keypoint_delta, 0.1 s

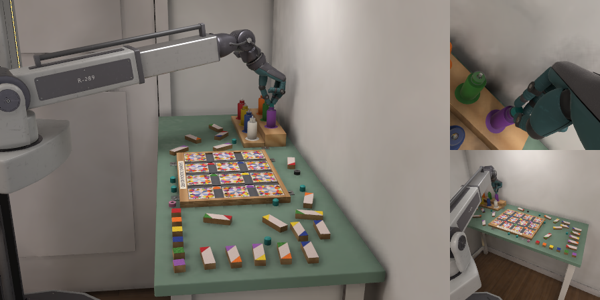R 156 421 1669, 1 100 -1, 96 -1 30, 3, tips 14 37 123, 24 56 122, 6 53 121, -8 31 79, -19 32 71. Base. Camera 557, 0 34 94, 100 0 0

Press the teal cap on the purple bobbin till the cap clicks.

R501499501492501498502501502t501499501i500500500m501507503r500500500l500500501 B500500500
